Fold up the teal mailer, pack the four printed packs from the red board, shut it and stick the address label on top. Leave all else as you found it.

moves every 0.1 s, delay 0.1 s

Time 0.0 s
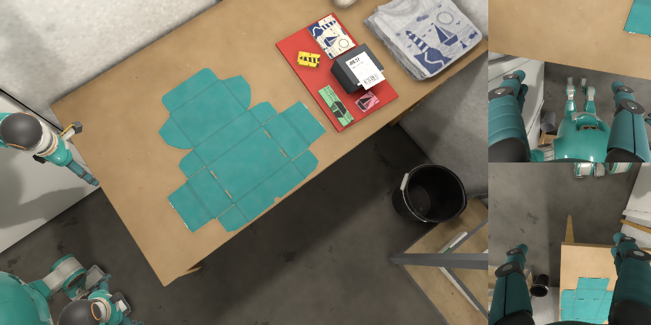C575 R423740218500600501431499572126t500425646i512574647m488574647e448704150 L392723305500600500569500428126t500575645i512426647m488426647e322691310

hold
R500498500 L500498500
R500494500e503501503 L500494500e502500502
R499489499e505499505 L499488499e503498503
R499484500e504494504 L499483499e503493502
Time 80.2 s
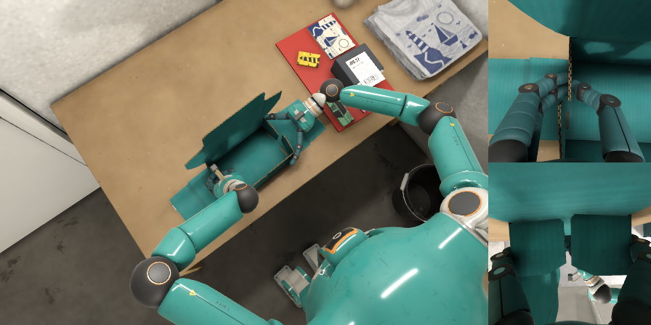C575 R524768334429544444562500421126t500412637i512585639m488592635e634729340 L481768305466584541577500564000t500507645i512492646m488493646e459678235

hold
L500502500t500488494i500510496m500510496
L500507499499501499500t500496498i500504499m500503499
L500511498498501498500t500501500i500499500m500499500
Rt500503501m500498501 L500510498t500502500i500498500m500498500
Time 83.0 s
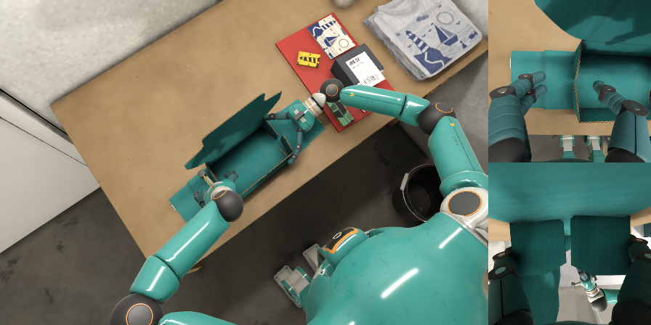C575 R524768335429544445561500421126t500415639i512582641m488587638e634729339 L479753295484591537579490561072t500545645i512456647m488456647e454667219

L466504471496506475500
L465513473497505475500e492523458
L469522477497503477500
L474528481497503480500
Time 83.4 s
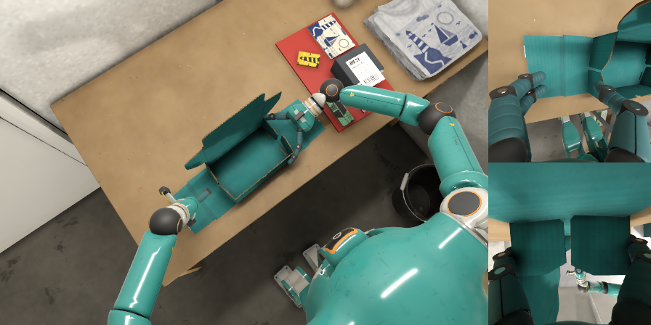C575 R524768334429544445562500421126t500415639i512583641m488586638e634730340 L465756282520592533574464557072t500545645i512456647m488456647e450671196

L483527489498502486500
L492525494499501492500
L498521498
L499517500501500499500
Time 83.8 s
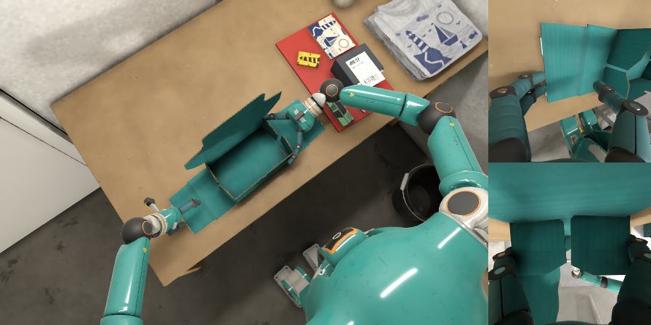C575 R524768334429544445562500421126t500415639i512583641m488586638e634730340 L459768278537588530568452556072t500545645i512456647m488456647e449682195

L500510500
Ri500480508m500492504
hold
Li500496501m500496501
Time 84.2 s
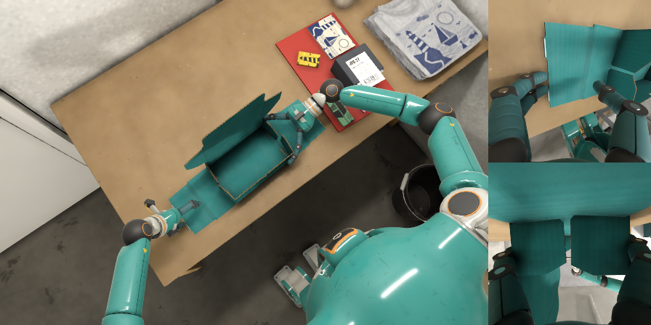C575 R524768334429544445562500421126t500415639i512582641m488586638e634730340 L458770278537588531567452556069t500545645i512459646m488459646e448683195

Li500495501m500495501
L501503503
L501501506501500498500i500494501m500494501
L502500508502500497500i500494501m500494501
L504501506502500497500
